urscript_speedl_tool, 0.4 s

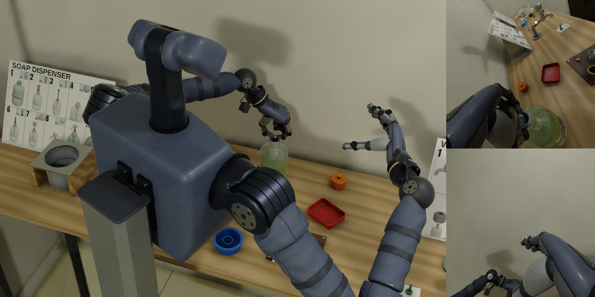R 318 856 1104, -72 18 67, 57 -40 72, 96, tips 15 -12 123, 21 106 124, 4 106 125, -13 107 122, -28 104 102. L 156 1165 1446, 0 100 0, -98 0 21, 1, tips 17 -35 106, 19 -56 108, 7 -45 64, -10 -42 57, -22 -41 52. Base. Camera 2201, 0 64 77, 100 1 0

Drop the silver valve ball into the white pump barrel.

speedl(in_tool([0.000, 0.000, 0.000, 0.00, 0.00, 0.00]), a=5) # right
rq_move(0) # right
set_thumb([0.000, 0.000, 0.000]) # right
set_index([0.000, 0.000, 0.000]) # right
set_middle([0.000, 0.000, 0.000]) # right
set_ring([0.000, 0.000, 0.000]) # right
set_little([0.000, 0.000, 0.000]) # right
speedl(in_tool([-0.001, -0.001, 0.010, 0.00, 0.00, 0.00]), a=5) # left
rq_move(255) # left
set_thumb([0.000, 0.000, 0.000]) # left
set_index([0.000, 0.000, 0.000]) # left
set_middle([0.000, 0.000, 0.000]) # left
set_ring([0.000, 0.000, 0.000]) # left
set_little([0.000, 0.000, 0.000]) # left
set_base([0.000, 0.000, 0.000])
